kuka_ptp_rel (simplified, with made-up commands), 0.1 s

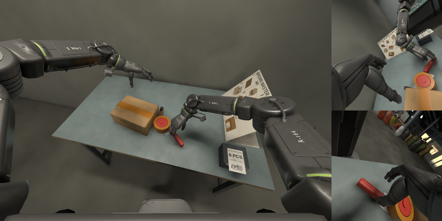R joints 76 25 -110 69 -51 58 83, 483 -69 101, 0 0 -100, -53 85 0, 50, tips 13 8 104, 19 70 105, 5 70 105, -8 34 55, -18 33 50. L joints 109 31 -130 68 -10 48 101, 618 116 336, 4 -20 -98, -21 95 -21, 81, tips 13 10 103, 17 -89 104, 3 -90 106, -11 -90 102, -23 -88 85. Torso joints 800. Base. Head 0 50. Camera 132 0 706, 64 0 -77, 0 -100 0

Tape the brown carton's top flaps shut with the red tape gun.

R: PTP_REL {A1 -1.46, A2 -0.99, A3 0.18, A4 -2.35, A5 0.10, A6 0.02, A7 -1.45}
R: GRIP(50.1)
L: PTP_REL {A1 0.03, A2 0.02, A3 -0.01, A4 0.06, A5 -0.01, A6 -0.03, A7 0.01}
